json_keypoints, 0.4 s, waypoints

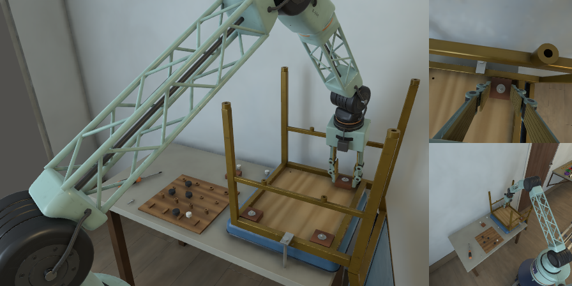R 475 -865 118, 16 -17 -97, -73 -68 0, 54. Base. Camera -447 -189 803, 87 -20 -44, -25 -97 -6
{"arm": {"points": [455.7, -844.6, 234.2, 502.2, -839.8, 117.6, 447.8, -890.6, 117.6]}, "base": [0.0, 0.0, 0.000]}

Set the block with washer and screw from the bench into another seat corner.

{"arm": {"points": [456.4, -845.8, 229.9, 500.2, -843.7, 113.2, 451.3, -889.3, 113.2]}, "base": [0.2, 0.0, 0.000]}
